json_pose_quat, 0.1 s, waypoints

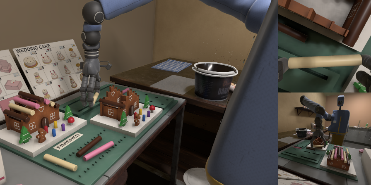R 777 -35 100, 0 1 -100, -52 85 1, 117, tips 0 -71 177, 15 70 178, -15 67 179. Camera 13 620 503, 57 -74 -36, -78 -62 4
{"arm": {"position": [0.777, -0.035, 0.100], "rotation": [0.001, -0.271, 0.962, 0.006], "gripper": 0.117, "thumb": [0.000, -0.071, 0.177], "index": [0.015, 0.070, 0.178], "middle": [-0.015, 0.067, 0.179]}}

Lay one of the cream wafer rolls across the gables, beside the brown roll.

{"arm": {"position": [0.770, -0.041, 0.130], "rotation": [0.001, -0.346, 0.938, 0.007], "gripper": 0.113, "thumb": [0.000, -0.069, 0.177], "index": [0.015, 0.067, 0.179]}}
